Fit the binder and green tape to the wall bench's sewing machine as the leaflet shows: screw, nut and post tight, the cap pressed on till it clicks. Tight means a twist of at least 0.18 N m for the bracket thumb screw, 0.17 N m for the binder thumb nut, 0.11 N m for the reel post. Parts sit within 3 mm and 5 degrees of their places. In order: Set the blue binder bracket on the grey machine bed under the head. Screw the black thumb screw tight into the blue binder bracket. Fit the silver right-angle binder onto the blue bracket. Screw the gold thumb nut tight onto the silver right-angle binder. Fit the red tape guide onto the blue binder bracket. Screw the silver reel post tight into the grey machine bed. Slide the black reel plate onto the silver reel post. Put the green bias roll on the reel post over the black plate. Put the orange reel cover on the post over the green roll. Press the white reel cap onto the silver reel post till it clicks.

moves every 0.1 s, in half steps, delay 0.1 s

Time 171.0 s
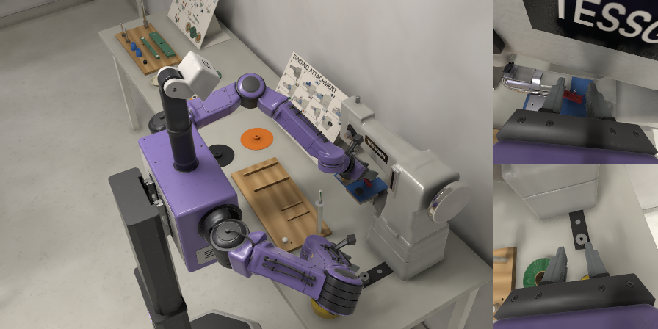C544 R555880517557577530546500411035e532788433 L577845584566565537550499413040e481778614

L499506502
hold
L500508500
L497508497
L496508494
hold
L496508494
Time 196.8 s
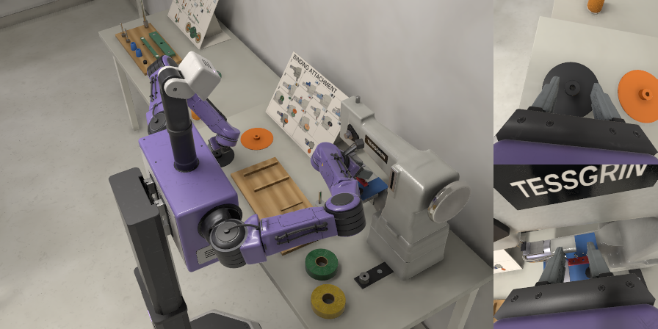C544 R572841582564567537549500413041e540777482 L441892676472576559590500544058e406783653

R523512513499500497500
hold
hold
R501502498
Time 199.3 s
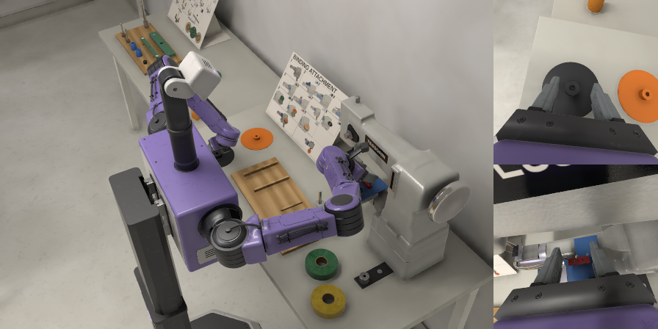C544 R576847584565567537549500413051e540782485 L441892676472576559590500544058e406783653

hold
R501480498
R499462497499500502500
R490458493497498503500
R477472487491494505500
R455502477481488507500
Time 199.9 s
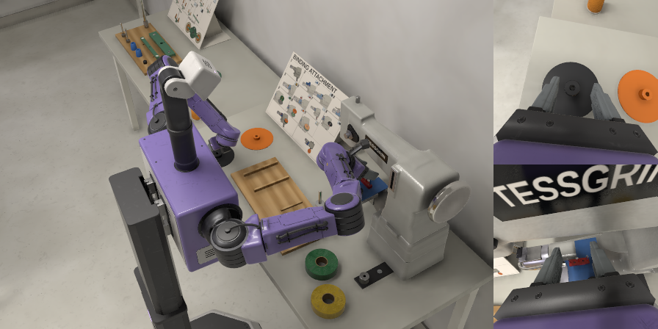C544 R576843584564567537550500413051e540779484 L441892676472576558590500544058e406783653

R438526467473480510500
R426534464463470514500
R423524462456460515500
R425504467449448516500
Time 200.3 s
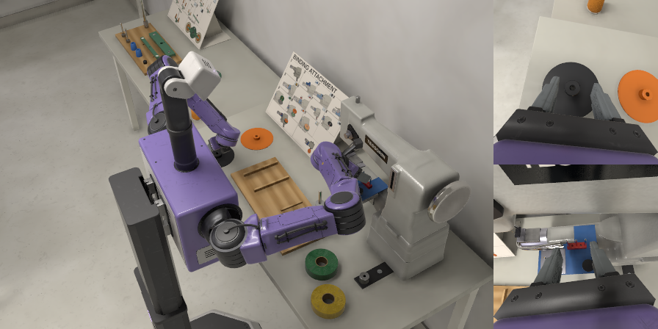C544 R567845579557575533558492419051e540776482 L441892676472576559590500544058e406783653

R427486473444438516500
R430480479446432517500
R431482482448428518500
R435488483451424519500
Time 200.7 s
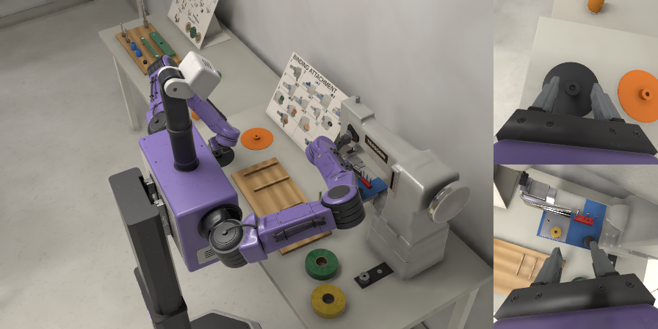C544 R555844574541588524582477447051e539769482 L441892676472576559590500544058e406783653

R437494484454422523500
R442498487460424524500
R446504488467426524500
R455508492473434521500
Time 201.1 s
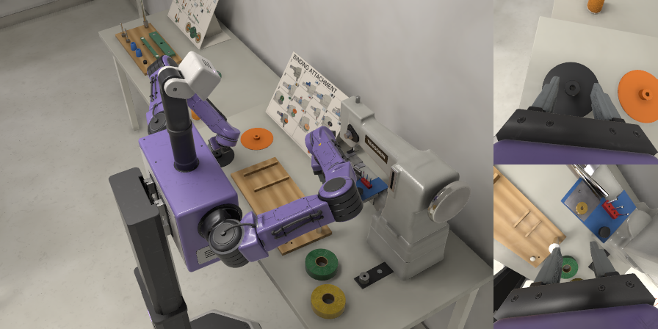C544 R544843572522597513598479493051e537765484 L441892676472576559590500544058e406783653

R463514494478442519500
R471516496484450517500
R475518497487456514500
R479516497490462513500
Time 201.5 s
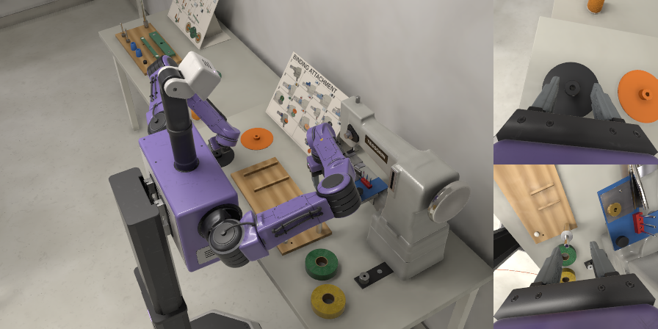C544 R538845571507600505595492530051e536766488 L441892676472576559590500544058e406783653

R481516498492468512500
hold
R494506499498490504500
hold
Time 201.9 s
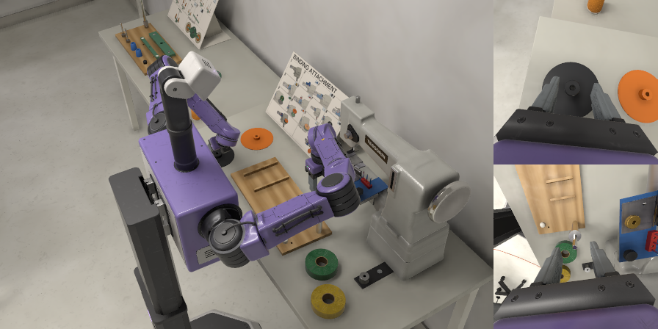C544 R534847570500600500588500548051e536767490 L441892676472576559590500544058e406783653

hold
hold
R501520498500500500479
R501540498
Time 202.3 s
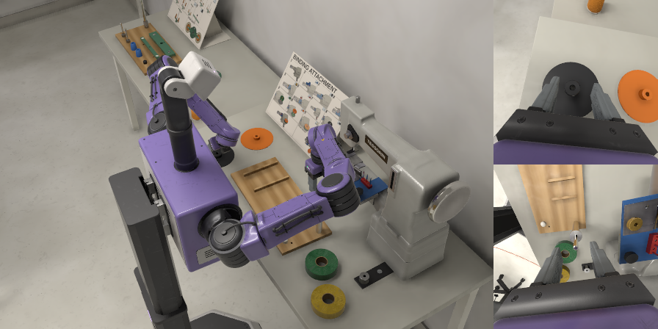C544 R534848570500600500587500549050e536768490 L441892676472576559590500544058e406783653

R501558498
R501564498
R499560497
R500550500
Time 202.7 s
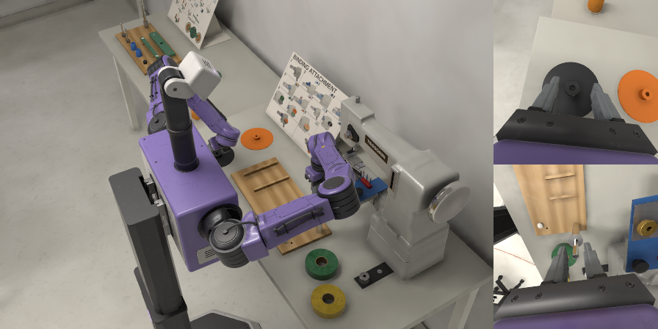C544 R534857570500600500587500549030e537772491 L441892676472576559590500544058e406783653

R500530500
hold
hold
hold
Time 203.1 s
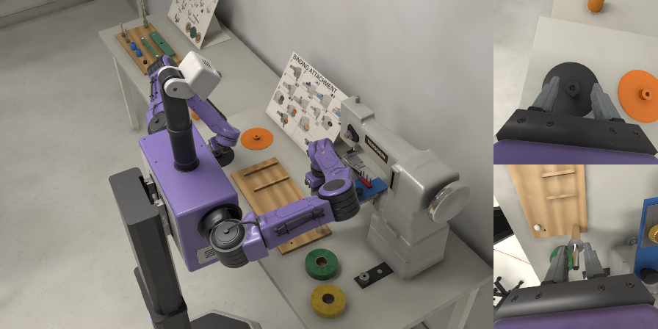C544 R534862570500600500587500549030e537775492 L441892676472576559590500544058e406783653

R498500499500500500470
hold
R500500500
hold
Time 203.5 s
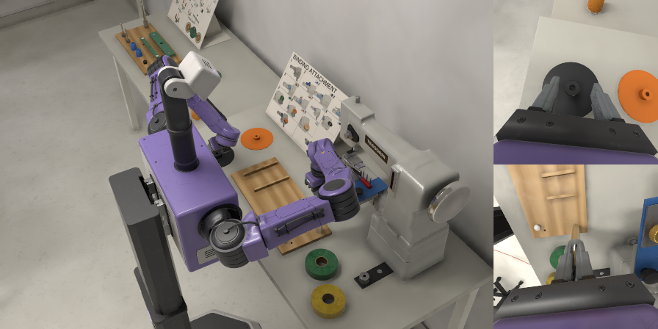C544 R534862570500600500587500549010e537775492 L441892676472576559590500544058e406783653

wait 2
R500478500
R502454496500498500500
R509432486500488500500
R516428470500476500500
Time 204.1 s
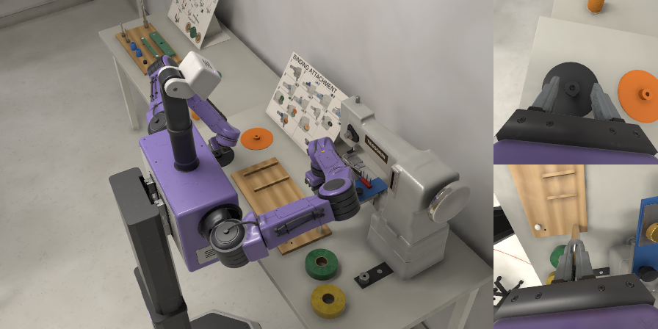C544 R535859570500600500587500549010e537774492 L441892676472576559590500544058e406783653

R534434445500456500500
R551444422500438500500 L500498500
R564456404498424499500
R568468395498418499500
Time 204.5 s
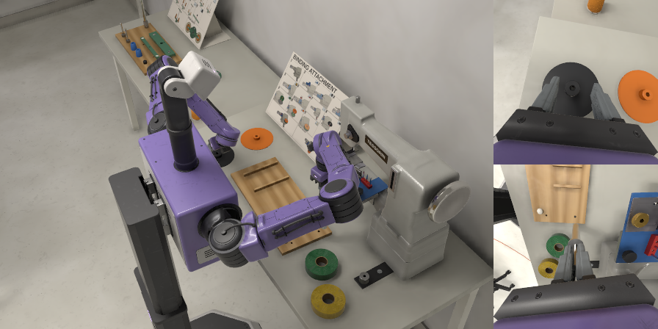C544 R539848563500600500575500567010e538767483 L441892676472576558590500544058e406783653

R569476393498414499500
R570484391499414502500
R572492392499414502500
R572500392497414501500
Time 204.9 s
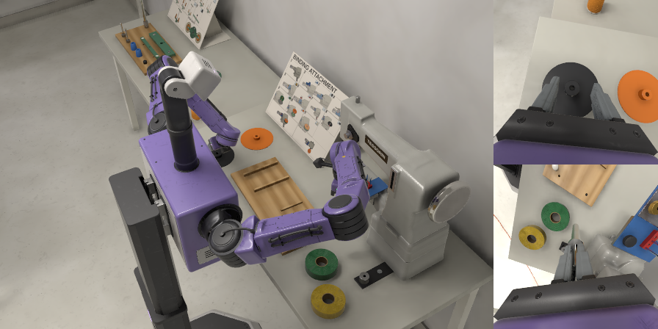C544 R550844545500600500535500594010e538763466 L441892676472576559590500544058e406783653

R571510394498414499500
R566518400498418499500
R555532415500432500500
R541542435500450500500
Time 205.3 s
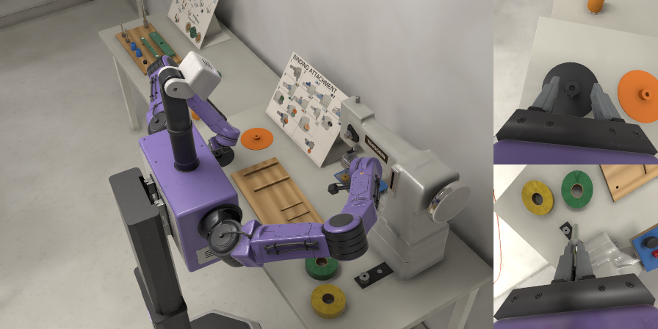C544 R562845528500600500487500599010e536764452 L441892676472576559590500544058e406783653

R525548461500470500500
R511546481498484499500
R505532494
R501514498
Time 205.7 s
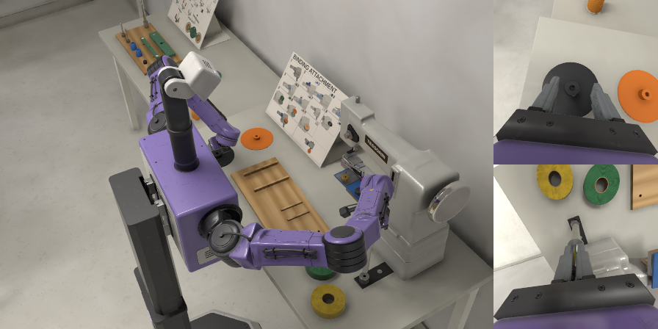C544 R567852519500600500465500594010e536767448 L441892676472576559590500544058e406783653

hold
hold
hold
hold
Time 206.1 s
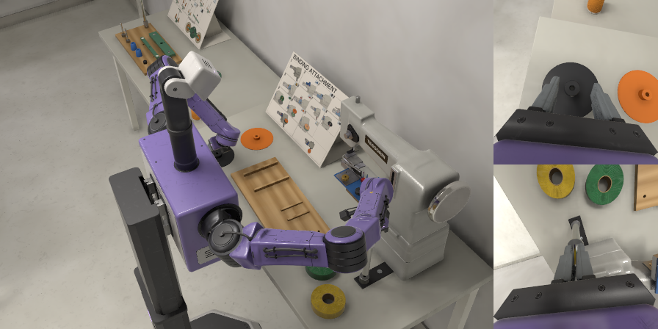C544 R568854519500600500464500593010e536768448 L441892676472576559590500544058e406783653

R499500502
R499502502
R497504501
R497506501502500501500
R498508499
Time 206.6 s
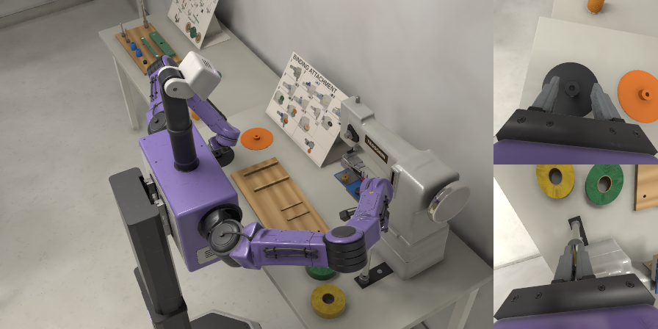C544 R567855519500600500464500593010e536768448 L441892676472576559590500544058e406783653

R500510500
R500510500
R500510500
R500508500
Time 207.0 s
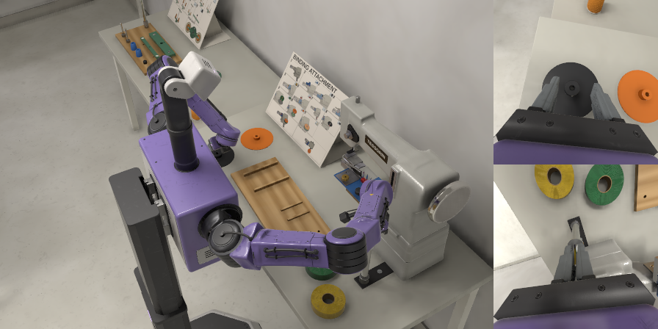C544 R567856519500600500464500593010e536769448 L441892676472576559590500544058e406783653

hold
R500498500500500500500
hold
hold
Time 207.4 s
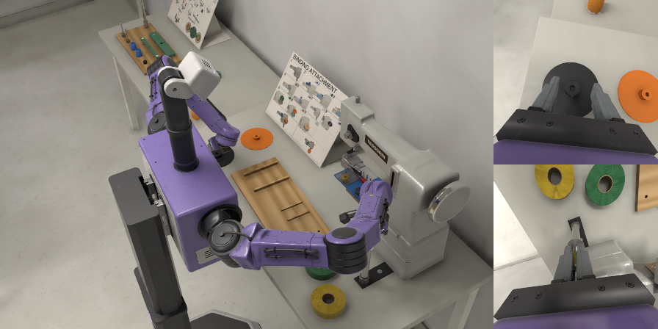C544 R567857519500600500464500593010e536769448 L441892676472576559590500544058e406783653

hold
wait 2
R499498502500550500500
R499498502500600500500
R499498502500638500500
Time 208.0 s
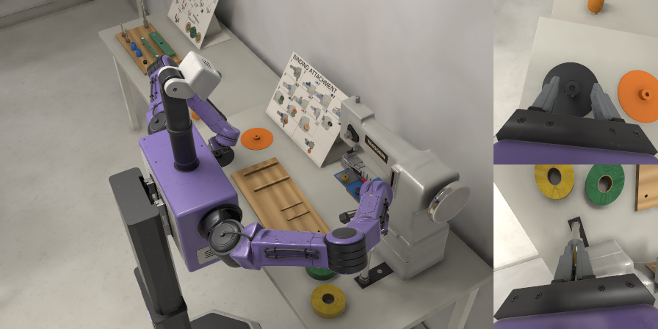C544 R567857519500600500469500595010e536769448 L441892676472576559590500544058e406783653

R499498502500650500500
R499498502500654500500
R499498502500654500500
R501498503500654500500
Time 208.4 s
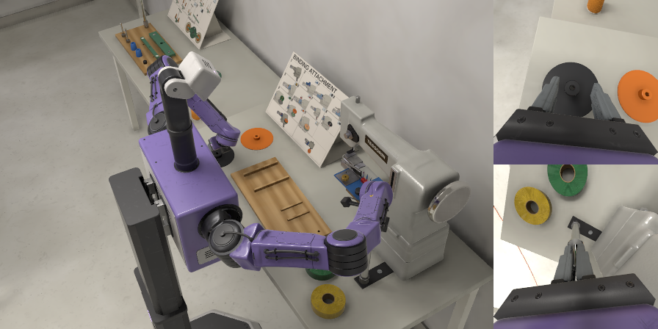C544 R567857519500600500548500588010e536770448 L441892676472576559590500544058e406783653

R501498503500654500500
R500498504500656500500
R500498504500656500500
R500498504500654500500
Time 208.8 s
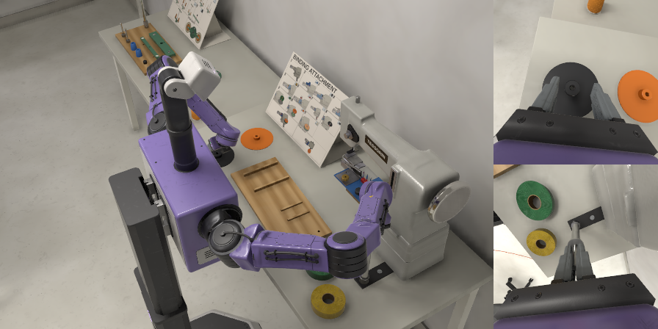C544 R567857519500600500598500518010e537772447 L441892676472576559590499544058e406783653

R501498503500654500500
R501498503500654500500
R503498503500656500500e502516496
R503498503500656500500
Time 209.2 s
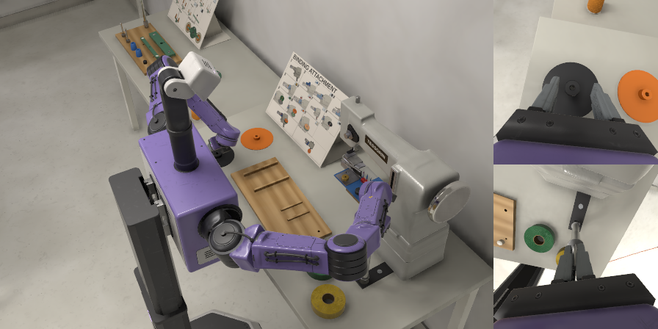C544 R567857519500600500576500434010e537773446 L441892676472576559590500544058e406783653

R503498503500656500500
R503498503500654500500
R503498503500654500500
R503498503500654500500
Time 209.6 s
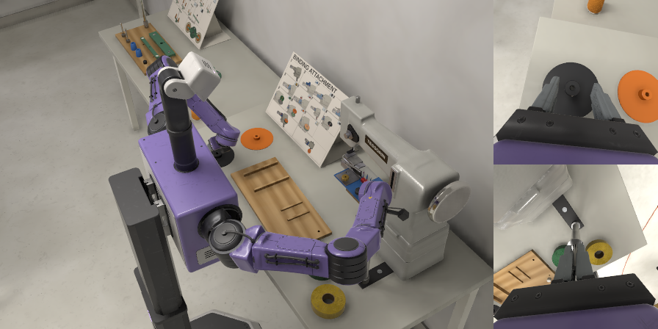C544 R567857519500600500496500400010e537776446 L441892676472576559590499544058e406783653

R504498502500654500500
R502498501500656500500
R502498501500656500500
R502498501500656500500
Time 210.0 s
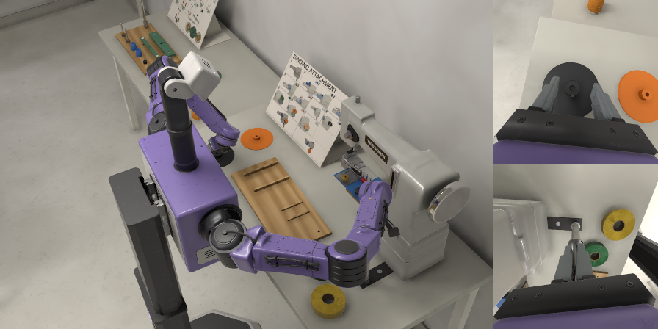C544 R567857519500600500420500440010e537778445 L441892676472576559590499544058e406783653

R502498501500646500500
R502498501500604500500
R502498501500558500500
hold
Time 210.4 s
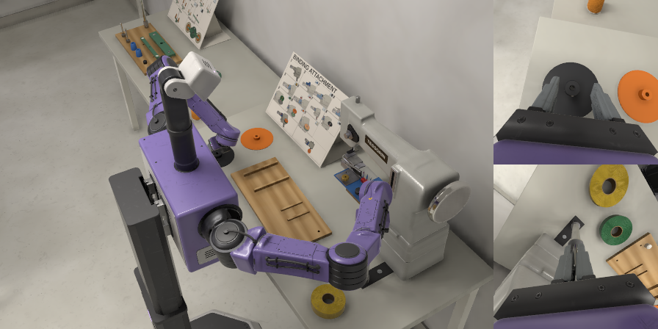C544 R567857519500600500402500518010e537780445 L441892676472576559590500544058e406783653

hold
hold
hold
R500500500500498500533
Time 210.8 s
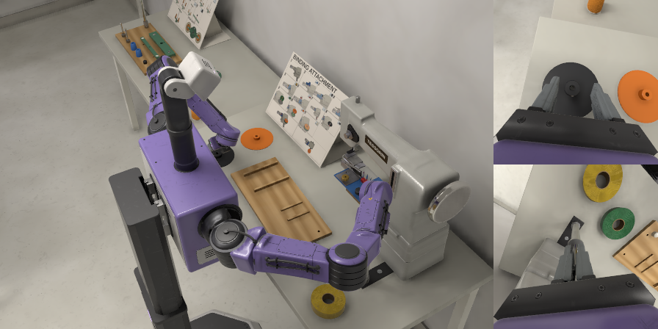C544 R567857519500600500404500528010e537780444 L441892676472576559590500544058e406783653

hold
hold
R500500500
hold
hold
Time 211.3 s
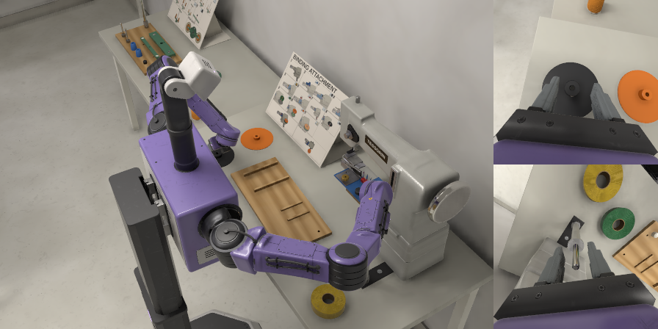C544 R567857519500600500404500527043e537780444 L441892676472576559590500544058e406783653

R500502500500452500500
R500504500500404500500
R500506500500366500500e501498503
R500506500500354500500
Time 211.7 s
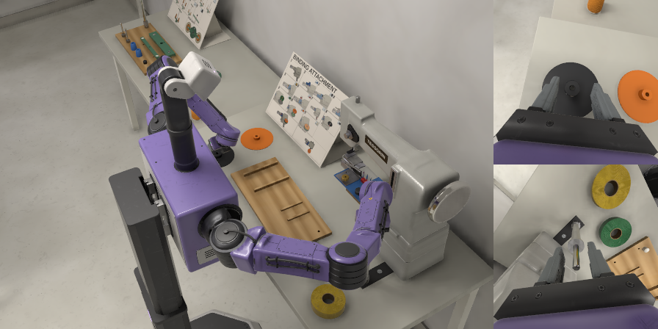C544 R567857519500600500400500496043e537779445 L441892676472576559590500544058e406783653

R498508499500352500500
R500506500500352500500
R500506500502352501500
R500506500500350500500
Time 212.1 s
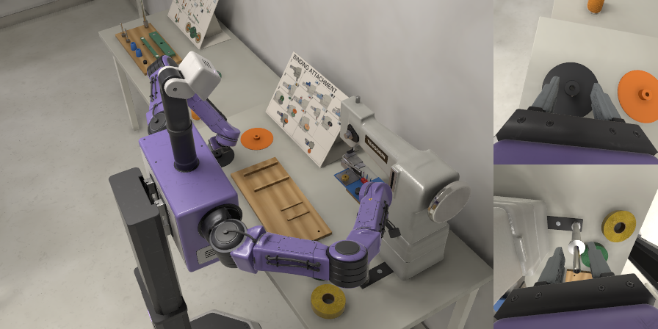C544 R567859520500600500437500422043e537778445 L441892676472576559590500544058e406783653

R500506500500350500500
R500506500500350500500
R500506500500350500500
R500506500502352501500
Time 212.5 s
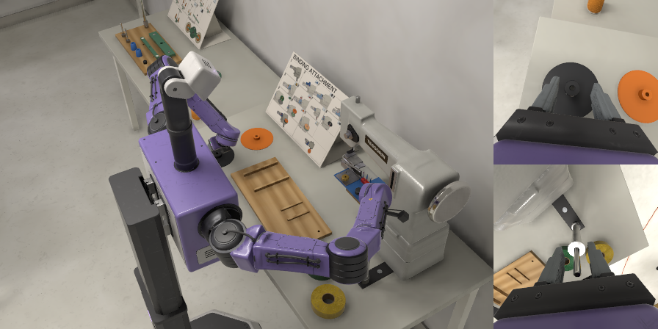C544 R567860520500600500518500402043e537776447 L441892676472576559590500544058e406783653

R500506500502352501500
R500506500500352500500
R500506500500350500500
R500506500500350500500
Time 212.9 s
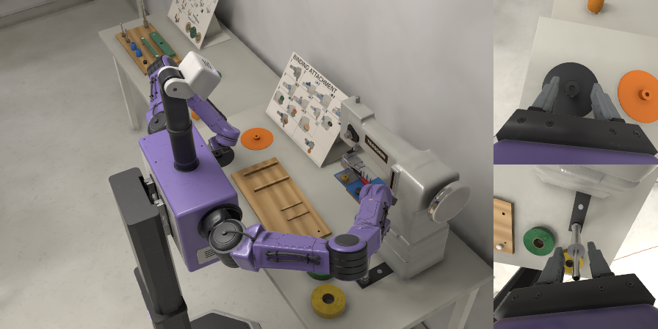C544 R567861520500600500586500450043e537775447 L441892676472576559590500544058e406783653

R500506500500350500500
R500506500500352500500
R500506500500352500500
R501506498502350501500
